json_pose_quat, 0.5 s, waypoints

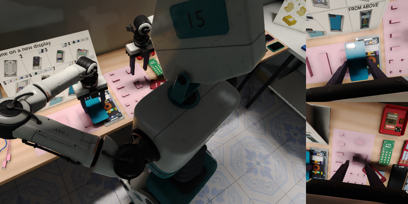R 421 -150 926, 0 0 -100, -21 -98 0, 62. L 408 132 869, 0 1 -100, -21 -98 -1, 73. Base. Camera -91 364 1665, 35 -47 -81, -69 -71 12
{"right": {"position": [0.421, -0.150, 0.926], "rotation": [0.001, 0.994, -0.105, 0.001], "gripper": 0.062}, "left": {"position": [0.408, 0.132, 0.869], "rotation": [0.004, -0.995, 0.104, 0.000], "gripper": 0.073}, "base": [0.000, 0.000, 0.000]}

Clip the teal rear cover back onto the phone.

{"right": {"rotation": [0.000, 0.994, -0.105, 0.001]}, "left": {"position": [0.397, 0.074, 0.864], "rotation": [0.000, -0.994, 0.106, 0.000], "gripper": 0.062}}
